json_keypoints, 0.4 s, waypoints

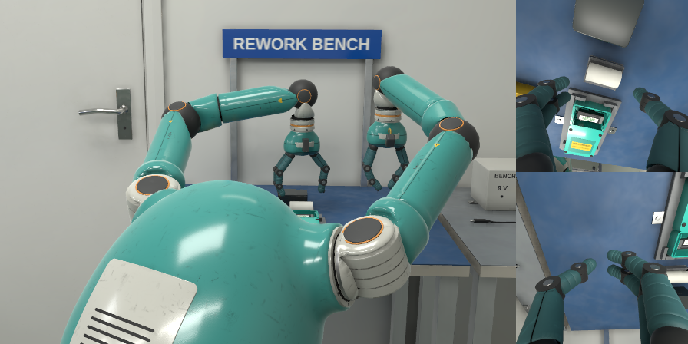R 603 -33 913, 1 1 -100, -55 84 0, 14, tips 0 -16 145, 12 15 147, -12 15 147. L 578 178 872, 1 0 -100, 72 -69 1, 86, tips 0 52 145, 12 -51 146, -12 -52 146. Base. Camera -773 -641 1309, 79 56 -24, 58 -82 0
{"right": {"points": [602.0, -33.3, 1032.8, 612.2, -46.9, 912.8, 593.5, -18.2, 912.9], "thumb": [0.0, -16.5, 145.3], "index": [11.5, 14.8, 146.6], "middle": [-11.5, 14.8, 146.6]}, "left": {"points": [577.1, 178.0, 991.8, 616.4, 141.2, 872.1, 539.4, 214.6, 871.6], "thumb": [0.0, 52.2, 145.4], "index": [11.5, -51.0, 146.4], "middle": [-11.5, -51.6, 146.4]}, "base": [0.0, 0.0, 0.000]}

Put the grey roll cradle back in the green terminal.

{"right": {"points": [602.2, -33.5, 1032.5, 612.5, -47.4, 912.5, 593.5, -18.3, 912.6], "thumb": [0.0, -16.7, 145.4], "index": [11.5, 15.0, 146.6], "middle": [-11.5, 15.0, 146.6]}, "left": {"points": [581.9, 181.5, 976.7, 611.6, 136.8, 857.0, 553.8, 225.8, 856.4], "thumb": [0.0, 52.5, 145.5], "index": [11.5, -50.5, 146.7], "middle": [-11.5, -51.6, 146.2]}}
